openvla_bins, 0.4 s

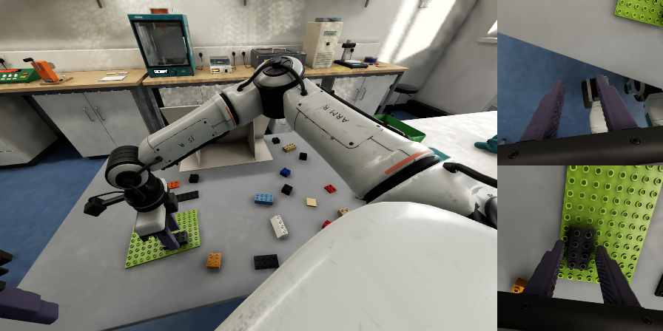R -208 197 461, 0 75 66, -31 -63 72, 45. L -329 239 241, 0 75 66, 78 -41 47, 45. Base. Head -39 41. Camera 491, 0 -75 -66

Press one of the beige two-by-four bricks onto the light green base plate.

175 110 127 128 162 157 89 128 128 128 128 128 128 89 128 128 128 128 128
